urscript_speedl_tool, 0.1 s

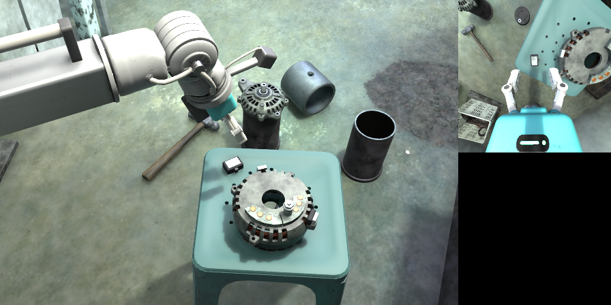R -3 566 505, 29 94 15, 47 0 -88, 46. Camera 1165, -1 78 62, 100 1 0

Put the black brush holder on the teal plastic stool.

halt
